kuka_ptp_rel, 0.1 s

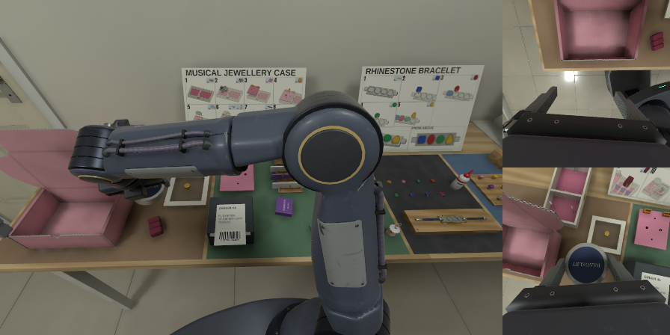R joints -45 38 15 84 -46 67 72, 436 129 988, 45 2 -89, 4 -100 0, 79. L joints -7 6 -29 81 -16 86 -42, 383 427 1030, 0 0 -100, -34 -94 0, 110. Torso joints 405. Base. Camera 49 -22 1418, 65 -18 -74, -27 -96 0

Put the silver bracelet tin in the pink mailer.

R: PTP_REL {A1 -0.01, A2 0.05, A3 0.00, A4 -0.06, A5 0.00, A6 0.02, A7 -0.01}
R: GRIP(68.7)
L: PTP_REL {A1 0.04, A2 0.05, A3 -0.03, A4 -0.04, A5 0.05, A6 -0.01, A7 -0.06}
SET_base({forward -2.1, left 13.6, turn_left -0.56})
